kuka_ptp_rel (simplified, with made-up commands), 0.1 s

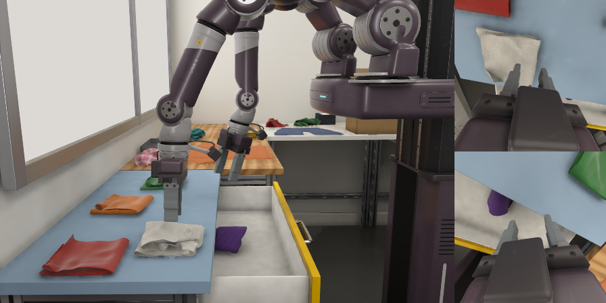R joints -19 32 53 95 15 -15 -36, 389 -93 860, 27 2 -96, 62 -77 15, 57. L joints 0 50 41 63 -11 24 10, 502 203 847, 4 8 -100, -1 -100 -8, 40. Torso joints 809. Base. Camera 376 994 1136, 1 -98 -19, -100 -1 -1

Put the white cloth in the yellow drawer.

R: PTP_REL {A1 2.09, A2 1.11, A3 -2.04, A4 -0.71, A5 -1.22, A6 2.61, A7 -4.32}
R: GRIP(54.2)
L: PTP_REL {A1 0.08, A2 0.11, A3 -0.06, A4 -0.09, A5 0.02, A6 0.03, A7 -0.10}
